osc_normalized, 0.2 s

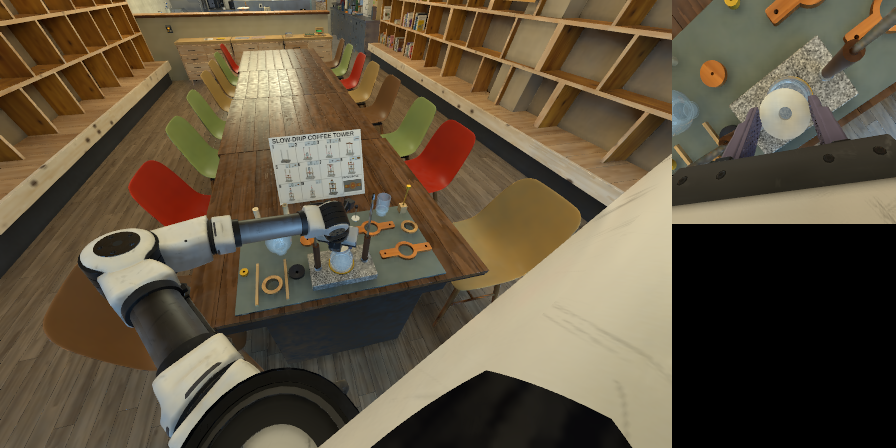R 628 -301 888, 30 -30 -91, -70 -72 0, 56. Base. Head -32 46. Camera 238 -43 1464, 59 -37 -72, -53 -85 0

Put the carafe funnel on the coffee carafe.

[0.031, -0.057, -0.037, 0.000, 0.000, 0.000, 0.17, 0.000, 0.000, 0.000, 0.000, 0.000]
